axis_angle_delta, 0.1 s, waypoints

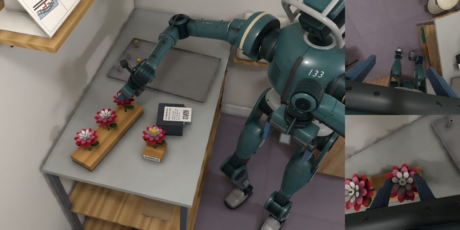R 457 -526 150, 14 -55 -82, -96 -27 1, 48. L 390 147 400, 0 0 -100, 0 -100 0, 110. Base. Camera 997 346 1197, -44 -47 -76, -73 68 0

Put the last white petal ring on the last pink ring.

right position: 0.0 0.0 0.1; gripper: 5.0
left position: 0.0 0.0 0.0
base: 0.0 0.0 0.0
